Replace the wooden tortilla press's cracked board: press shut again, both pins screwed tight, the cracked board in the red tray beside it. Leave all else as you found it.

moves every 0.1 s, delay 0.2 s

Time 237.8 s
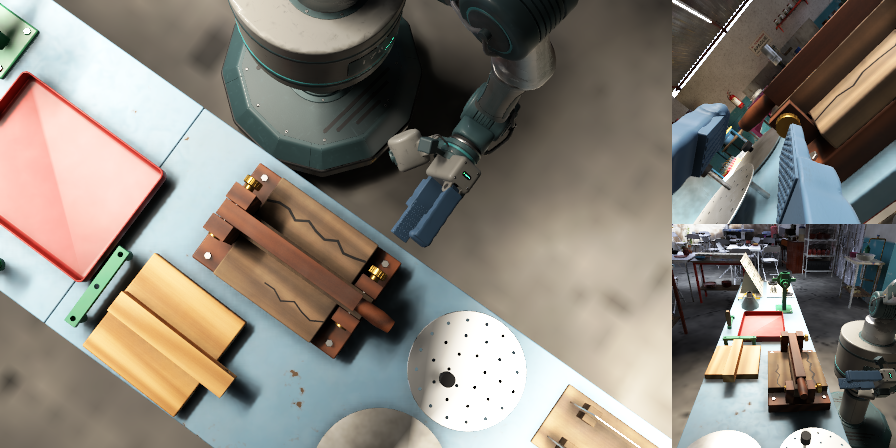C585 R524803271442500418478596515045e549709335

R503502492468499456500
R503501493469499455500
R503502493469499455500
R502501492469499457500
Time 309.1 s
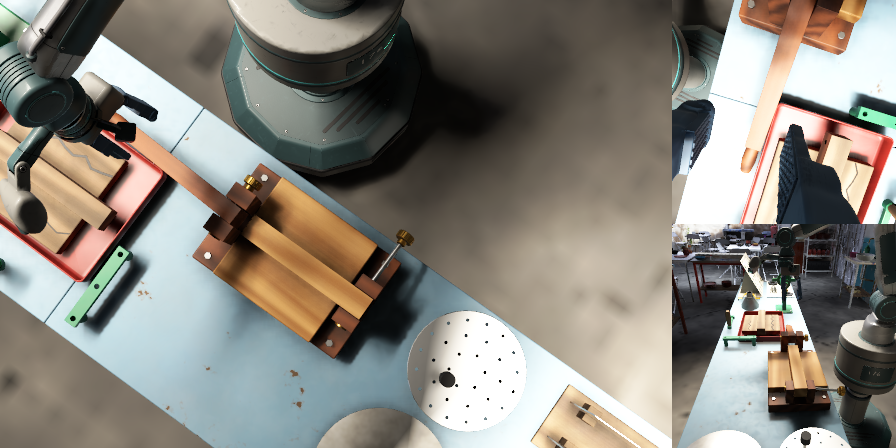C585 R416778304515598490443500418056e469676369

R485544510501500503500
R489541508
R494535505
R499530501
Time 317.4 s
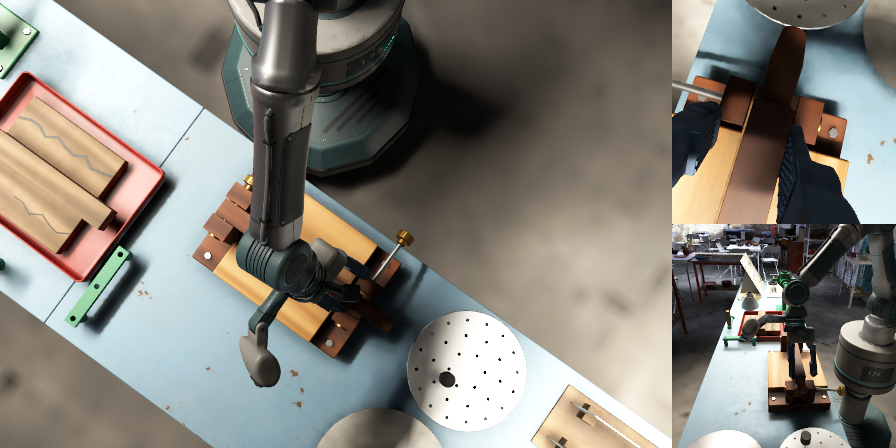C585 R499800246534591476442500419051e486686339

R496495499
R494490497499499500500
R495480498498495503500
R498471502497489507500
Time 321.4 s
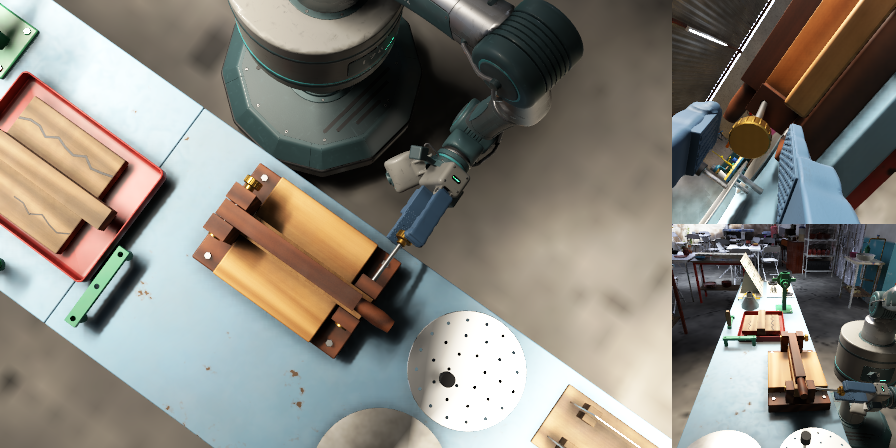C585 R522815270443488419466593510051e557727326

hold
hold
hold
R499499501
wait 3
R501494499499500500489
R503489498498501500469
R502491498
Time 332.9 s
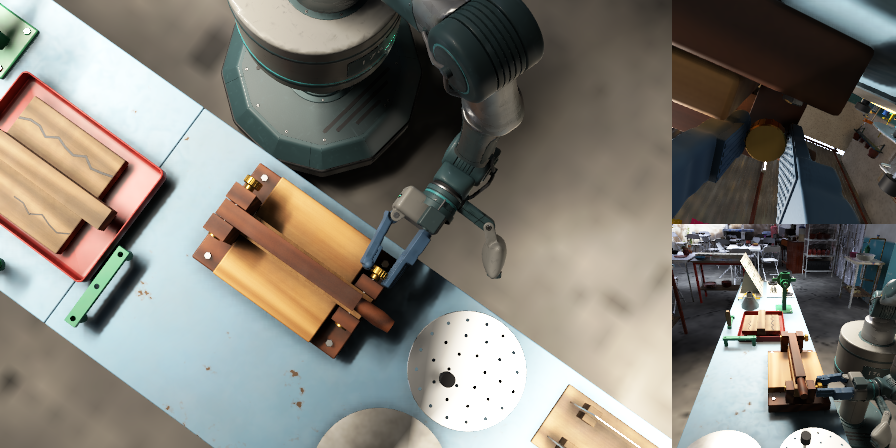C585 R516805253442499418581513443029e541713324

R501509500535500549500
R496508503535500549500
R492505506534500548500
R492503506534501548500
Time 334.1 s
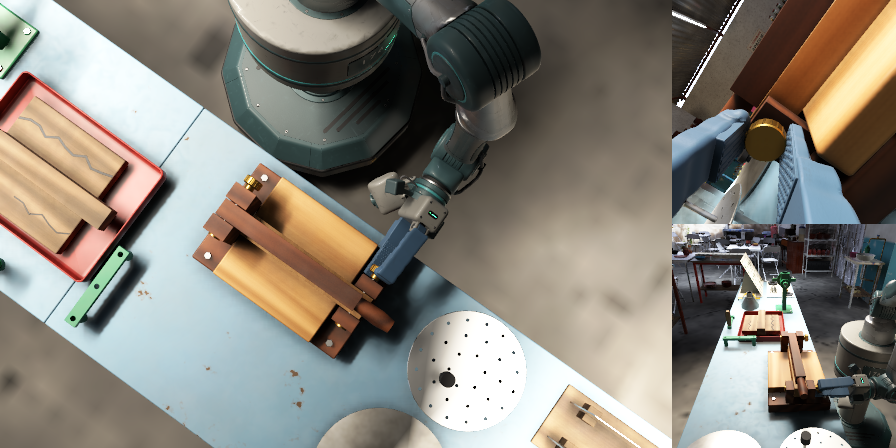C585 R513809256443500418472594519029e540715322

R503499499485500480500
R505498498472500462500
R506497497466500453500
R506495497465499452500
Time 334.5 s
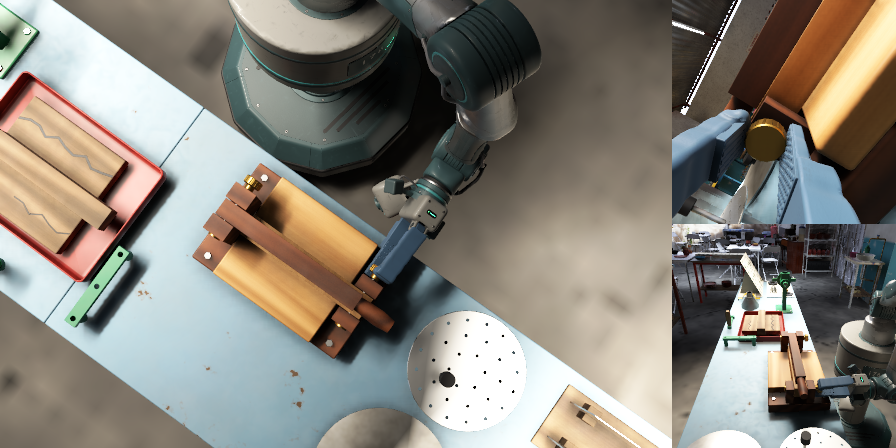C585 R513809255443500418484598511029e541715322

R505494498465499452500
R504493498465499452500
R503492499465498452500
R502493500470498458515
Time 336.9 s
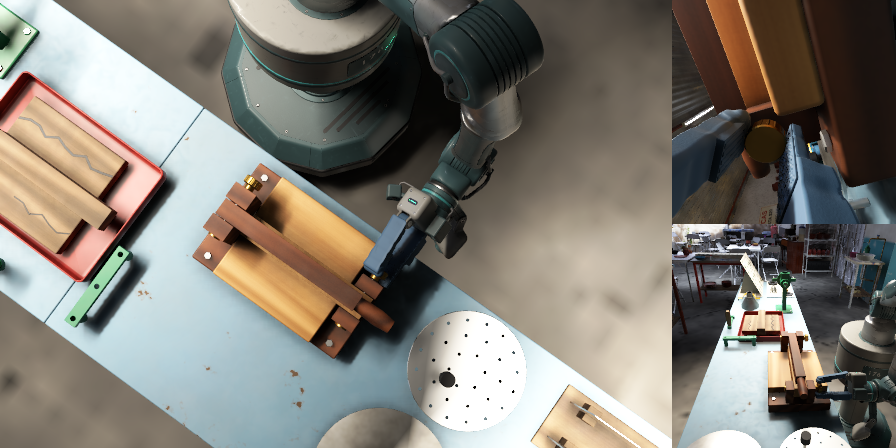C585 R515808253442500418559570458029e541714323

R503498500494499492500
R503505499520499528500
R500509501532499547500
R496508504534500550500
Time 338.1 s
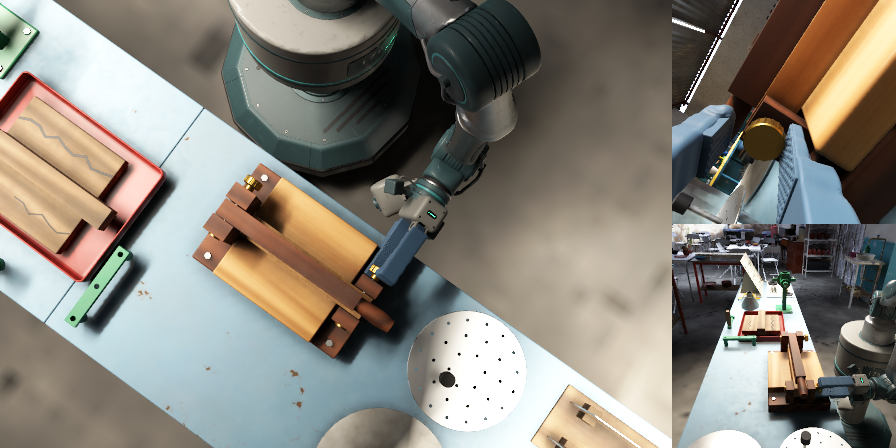C585 R513809255444500417473595518032e540715322

R502498500485500479500
R504498498472500461500
R505496498465500452500
R505495498465500450500
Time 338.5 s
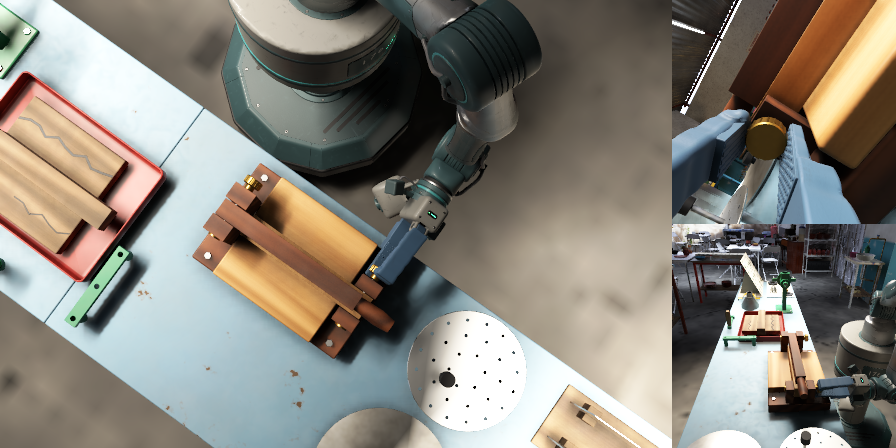C585 R513809255443500418492599506029e541715322

R504494498465499450500
R503493499465499451500
R502493500465499451500
R502494500469499457516
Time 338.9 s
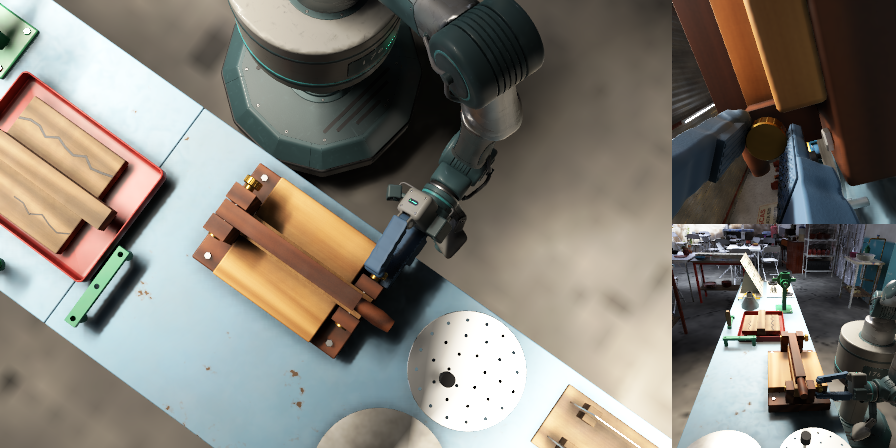C585 R516807253442500418558570459029e541714323

R502500500493499491500
R503507499519499528500
R501509501532499546500
R496508504535500549500
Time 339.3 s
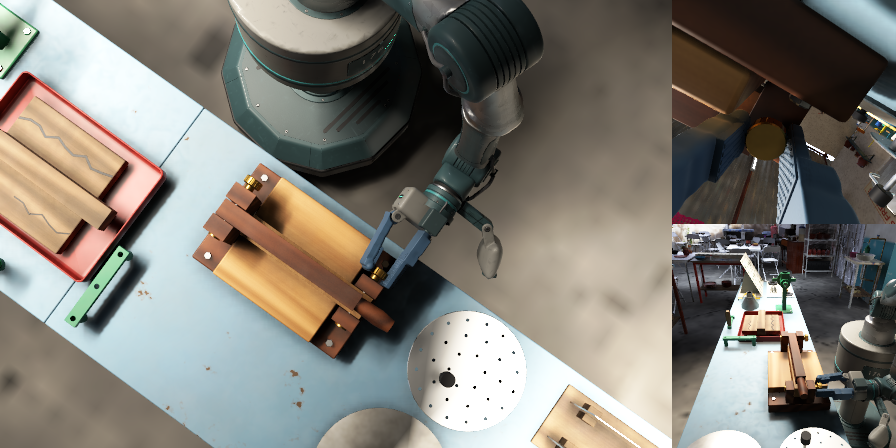C585 R516806253442500418578529445035e541713324

R493505506535501549500
R492503506534501548500
R492499506534501548500
R493496506532501545474
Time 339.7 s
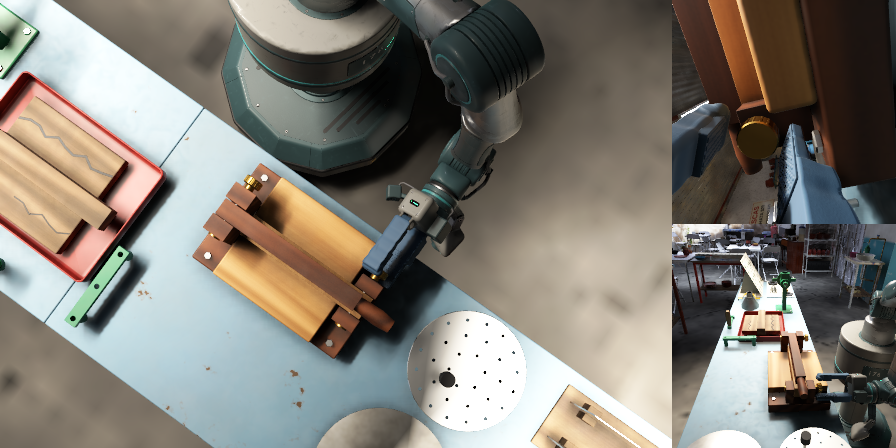C585 R515810254443499418524595483045e541717321

R496495504520500528500
R498497502507500510500
hold
R500499501497501496500
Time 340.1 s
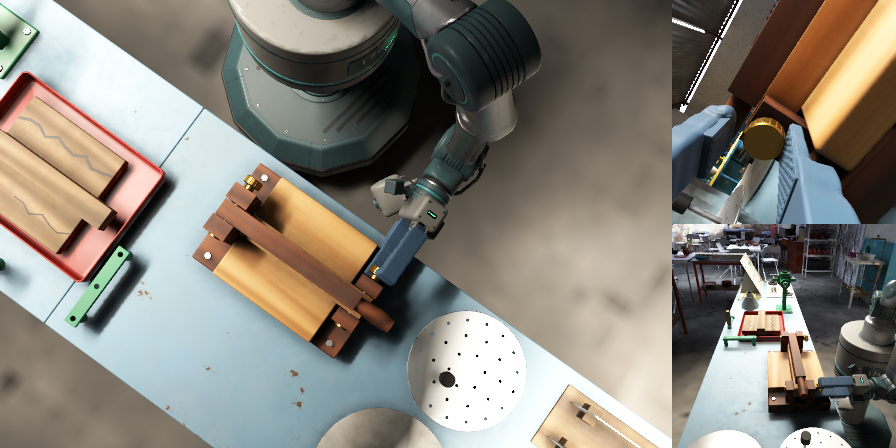C585 R513809255443500418473595518031e540715322

R503499500485500479500
R506498498472500461500
R507497498466500453500
R507495499465499452500
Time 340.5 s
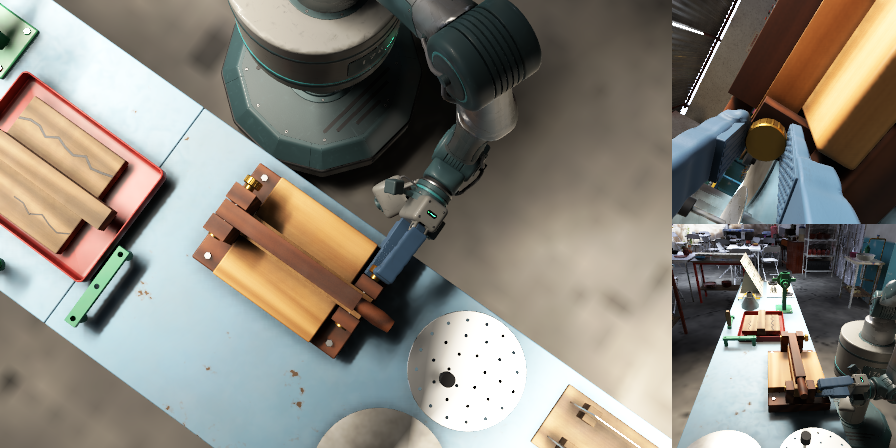C585 R513809255443500418492600505029e541715322

R506494500465499452500
R506493500465499452500
R504492501465499452500
R503492502467499455500
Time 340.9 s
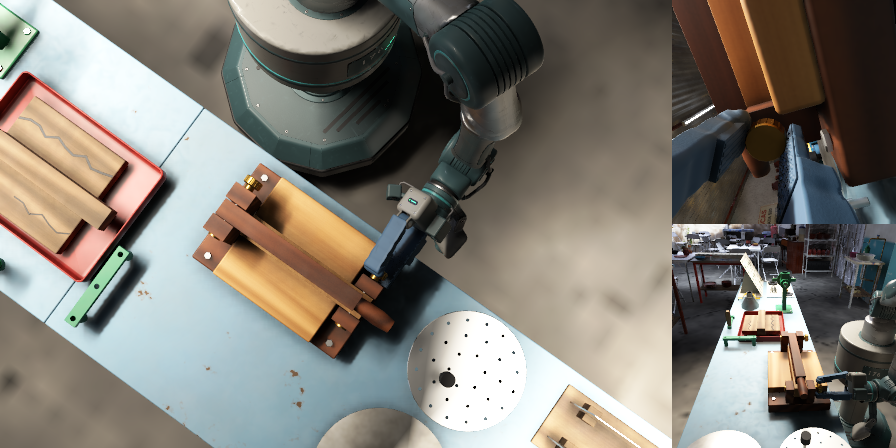C585 R515808253442500418559570458029e541714323

R503494502479499472500
R502497503492499490500
hold
hold
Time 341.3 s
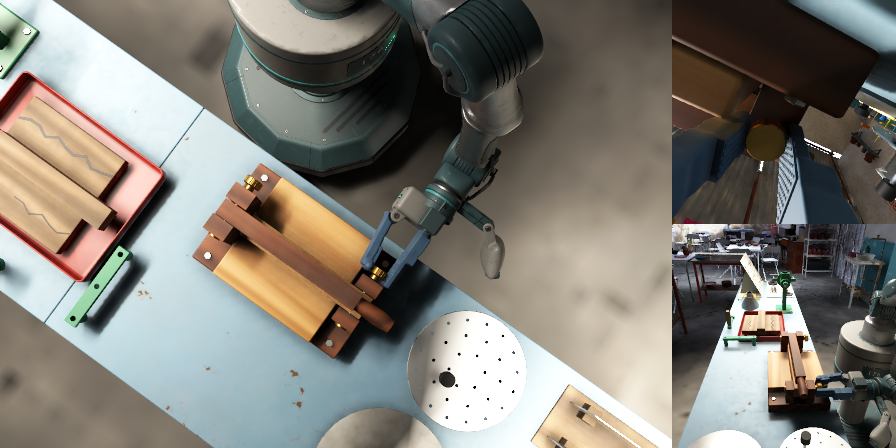C585 R516805253442500418581514443028e540713324

R503504500514499521516
R503508499529499541500
R501510500535500549500
R496508503535500549500
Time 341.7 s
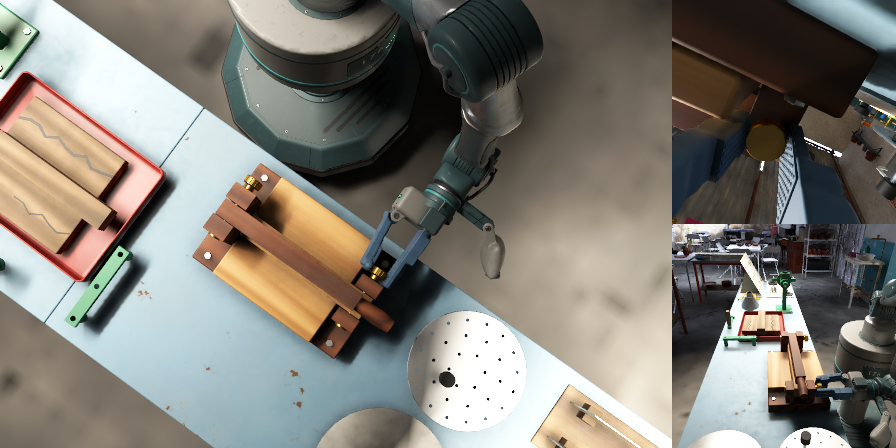C585 R516806253442499418579525444029e541713324

R493505505535500549500
R492502506534501549500
R491499507534501548500
R492496506532501545475
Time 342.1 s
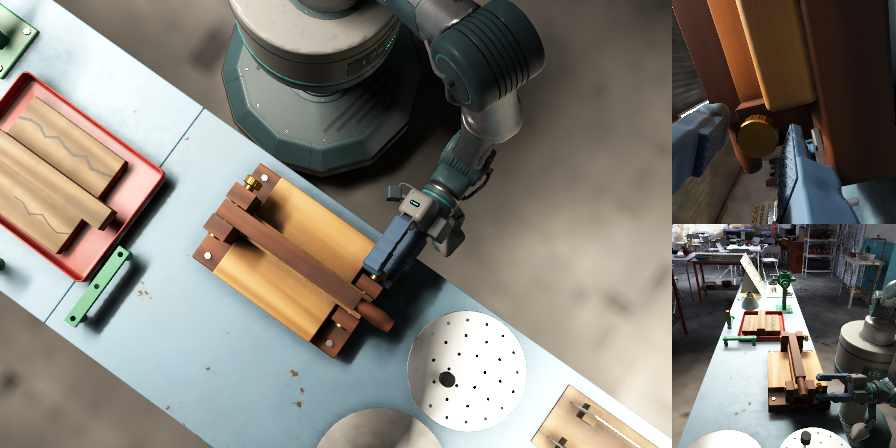C585 R515810254443499418524595483045e541717321

R495496504520501528500
R499498502507500510500
hold
R500499501497500496500
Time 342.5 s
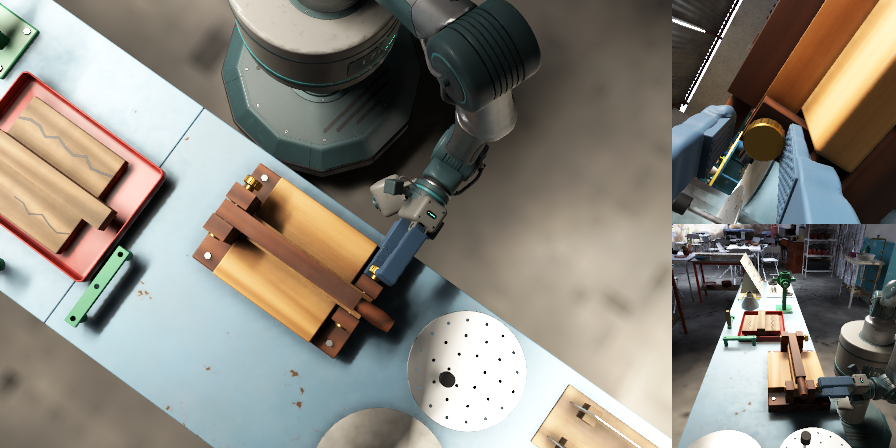C585 R512810255443500418473595518031e540715322

R502498500485500479500
R504498498472500461500
R505496497465500452500
R505495498465499450500
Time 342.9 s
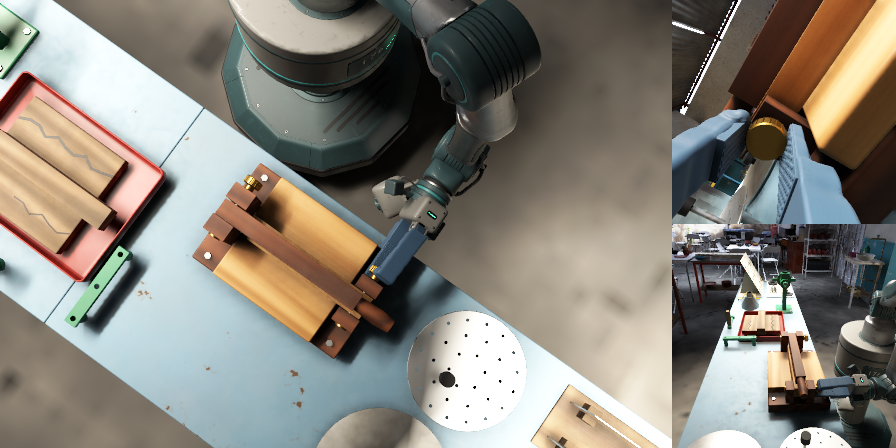C585 R513809255443500418484598511029e540715322

R504494498465499451500
R504493499465499451500
R503492499465499450500
R502493500469499457515
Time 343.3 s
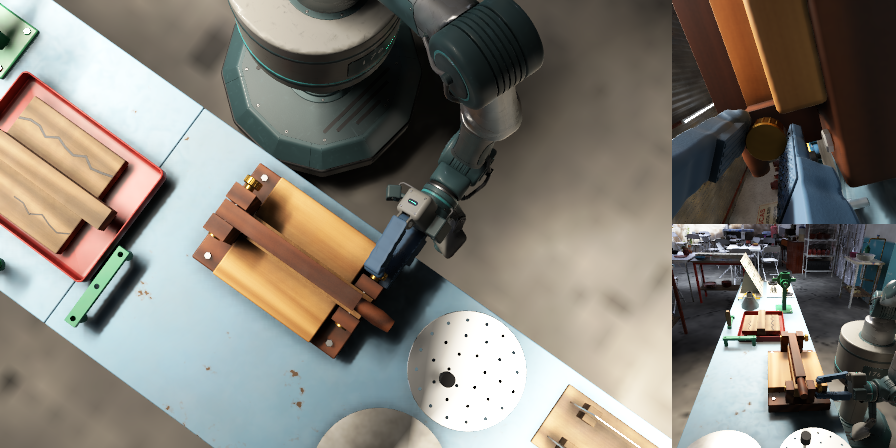C585 R515807253443500418558570459029e541714323

R502500500493499491500
R503507499520499528500
R500508501532500546500
R496507504534500549500
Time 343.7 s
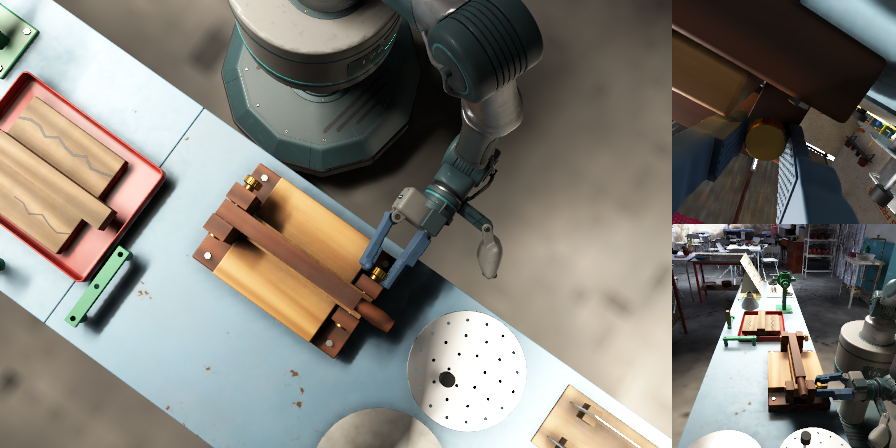C585 R516806253442500418579528445038e541713324

R493505506535500549500
R492503506535501549500
R491501507535501549500
R493497506532501545475
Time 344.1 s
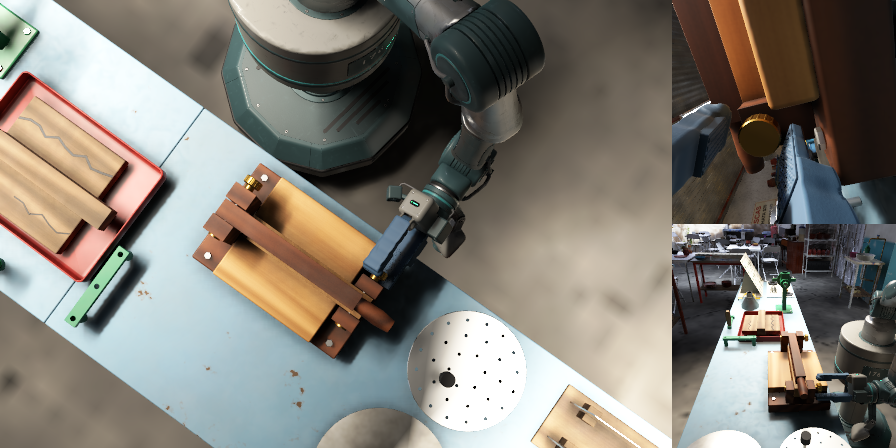C585 R515810254443500418525595482044e541716321

R496495504519500528500
R498497502507500510500
hold
R499499501497500496500
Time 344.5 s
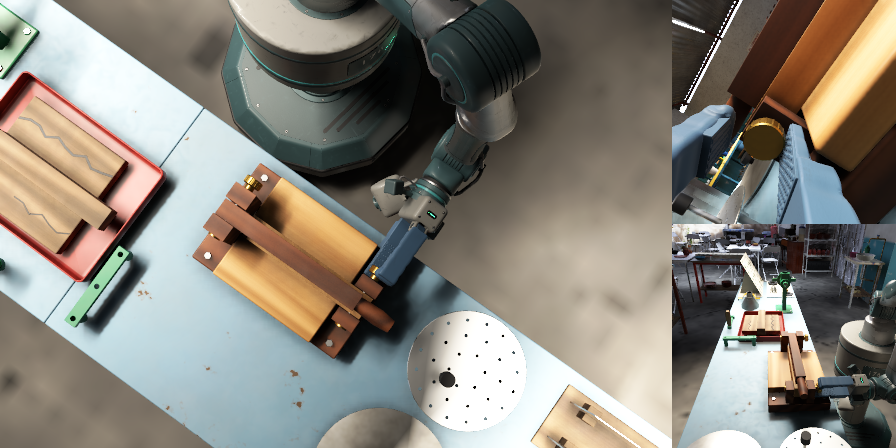C585 R513809255443500417472594519029e540715322

R502498499485500479500
R504498498472500461500
R505496497466500452500
R505495497465500451500
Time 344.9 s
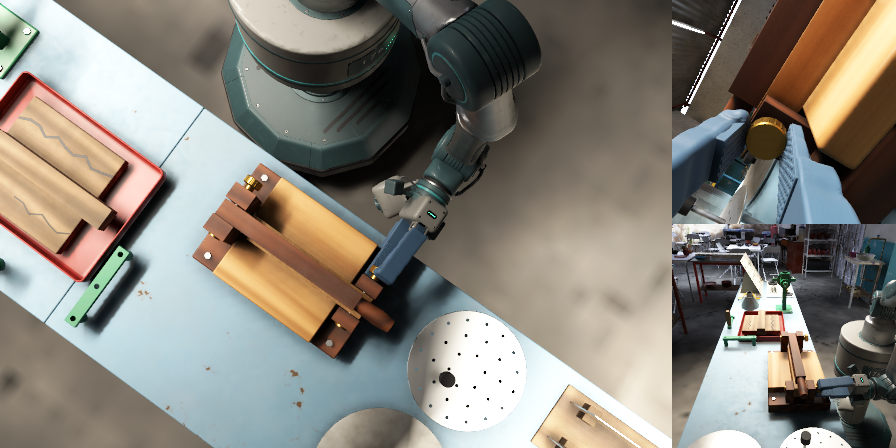C585 R513809255443500418492600505029e541715322

R504494498465499451500
R503493498465499451500
R502493499465499451500
R502493499470499458515
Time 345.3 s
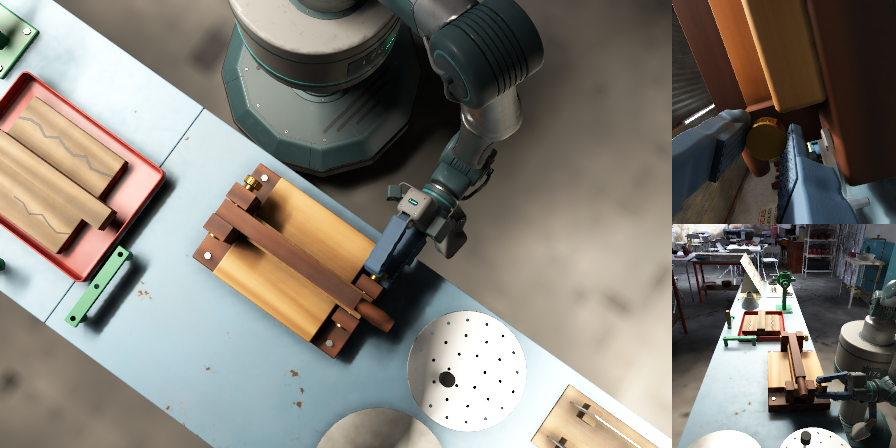C585 R515807253442500418558570459029e541714323

R502500499494499492500
R502507499520499528500
R500509501532499546500
R496507504534500549500
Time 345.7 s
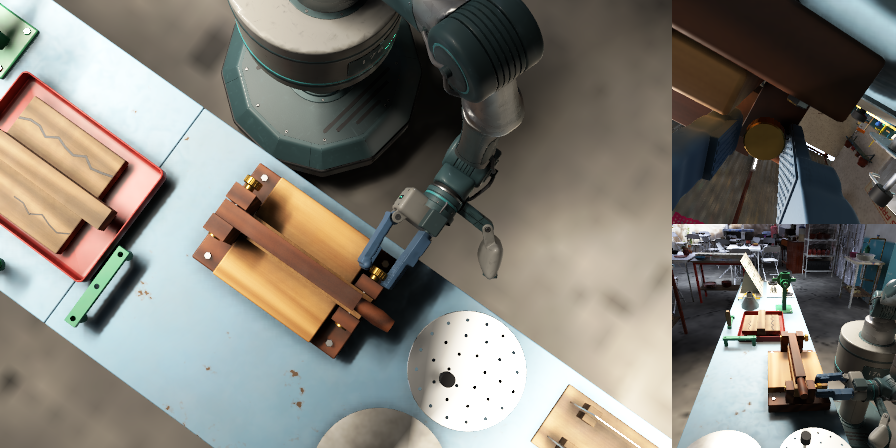C585 R516807252443500418576536446044e541714323

R493505506535501549500
R492503506535501549500
R490501507535500549500
R492497506532500546475
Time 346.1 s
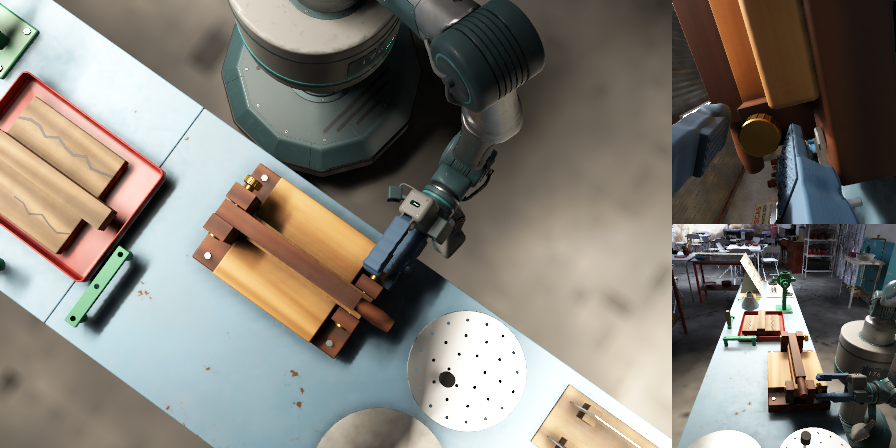C585 R515810254443500418525595482044e541716321

R496495504519500528500
R499497502506501510500
hold
hold
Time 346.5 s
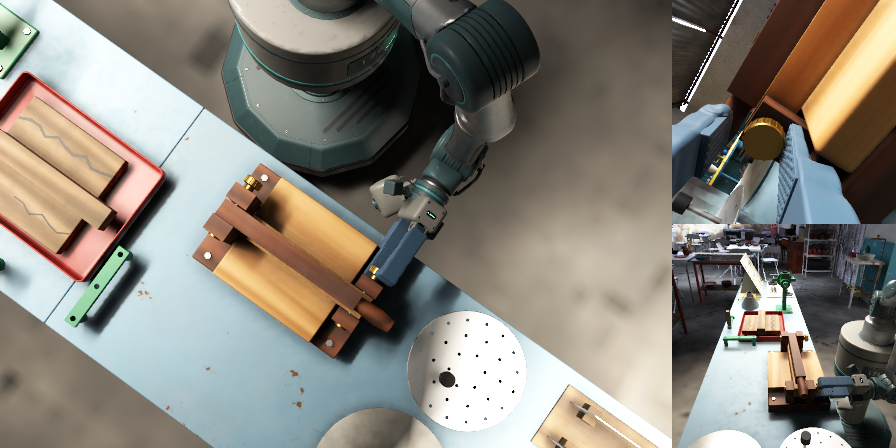C585 R513809255444500417472594519030e540716321

hold
R500499502497500496500
R502498500485500479500
R504498498472499461500
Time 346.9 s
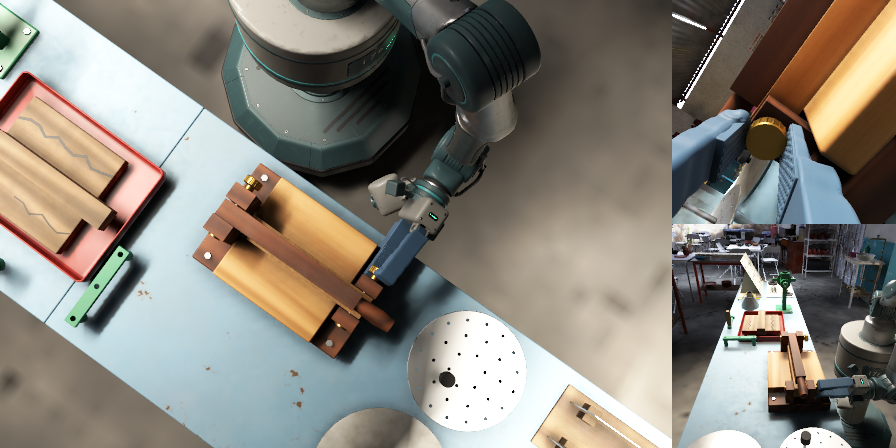C585 R513809255443500418472594519029e540715322

R505496498466499452500
R505495498465499450500
R504494498464499450500
R504493499465499450500
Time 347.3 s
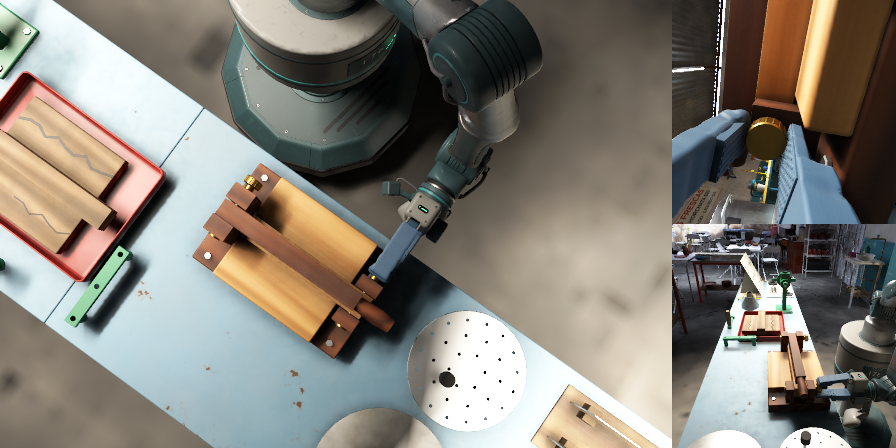C585 R514809254443499418527594480029e541715322

R502493500465499450500
R502494500469499457515
R502500500493499491500
R503507499520499528500
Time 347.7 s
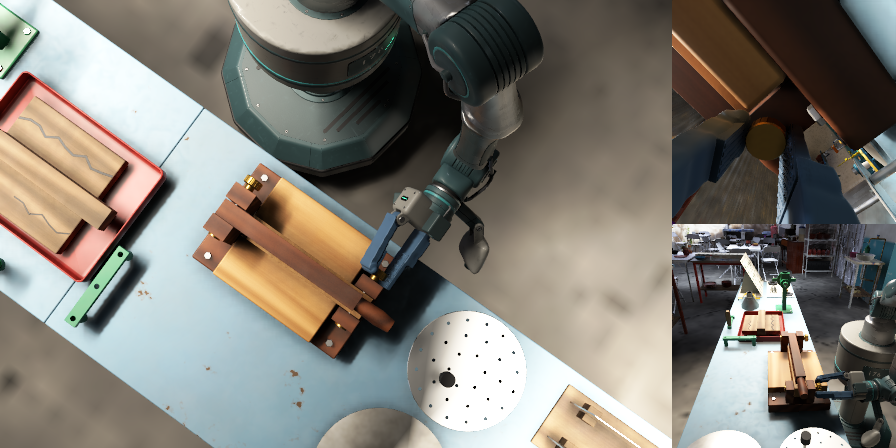C585 R516806253442500418577534445029e540713324

R501509501532499546500
R496507504534500548500
R493505506534501548500
R492503506535501549500
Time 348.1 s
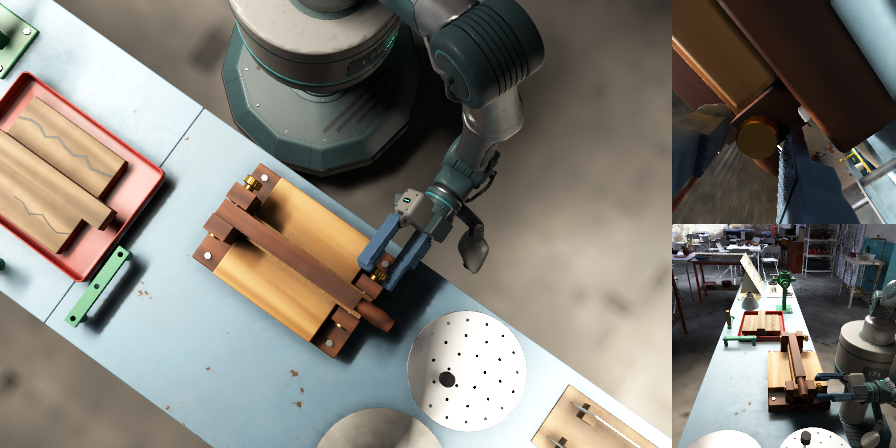C585 R516809253443499418556573461044e542716322

R491501507535501549500
R492497506532500545475
R496496504520500528500
R498497502
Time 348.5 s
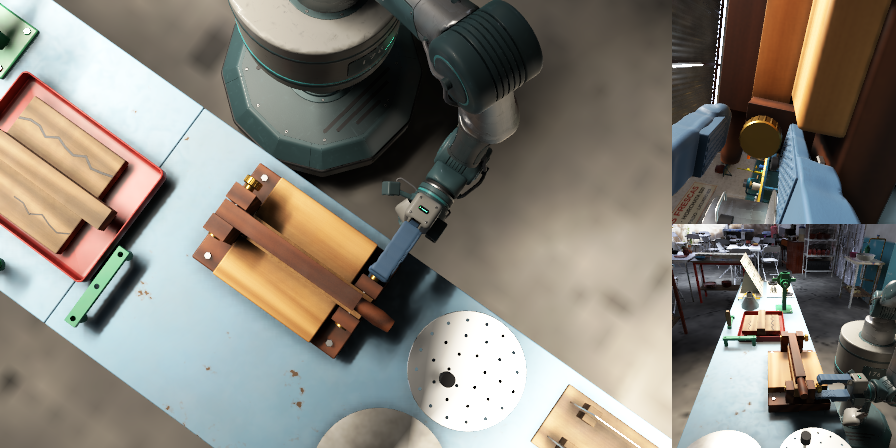C585 R513810255443500418489599508044e540716321

R499498501500501501500
hold
R499499502
R499499502497500497500
